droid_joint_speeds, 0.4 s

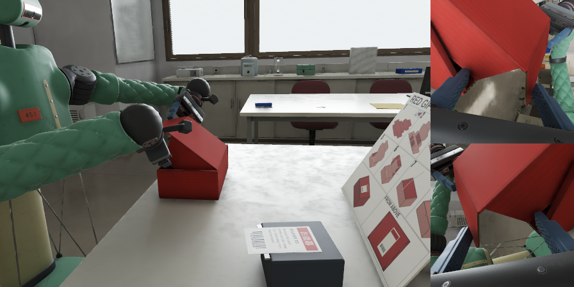R joints 73 51 -70 113 -46 64 4, 645 -68 901, -34 82 -47, 54 -24 -81, 88. L joints 57 67 -55 131 115 -45 31, 592 144 901, 10 -88 -46, -36 -46 81, 89. Torso joints 469. Base. Camera 1106 -775 1142, -38 88 -28, 92 39 -3

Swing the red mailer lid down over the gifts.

[0.02, -0.06, 0.03, -0.13, 0.05, 0.09, -0.03, 0.17, 0.00, 0.00, 0.00, 0.00, 0.00, 0.00, 0.00, 0.19, 0.000, 0.000, 0.000, 0.000]
